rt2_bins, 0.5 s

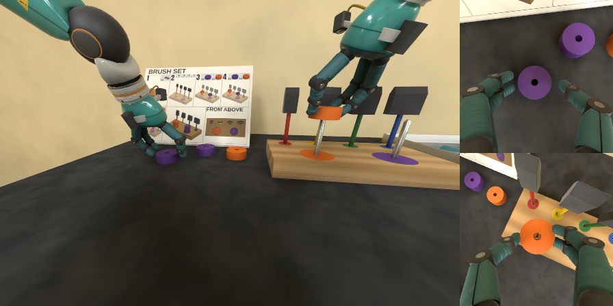R 501 -188 141, 44 15 -89, 32 -95 0, 48, tips 0 -32 145, 12 33 147, -12 32 146. L 563 162 29, 44 -12 -89, -30 -95 -2, 72, tips 0 45 145, 12 -44 147, -12 -44 147. Base. Head 0 20. Camera 192 0 158, 94 0 -34, 0 -100 0

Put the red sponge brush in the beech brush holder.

0 128 128 121 128 128 128 189 128 127 128 128 128 128 128 127 127 128 128 128 128 128 128 108 128 128 128 128 128 128 128 128 128 128 128 128 128 128
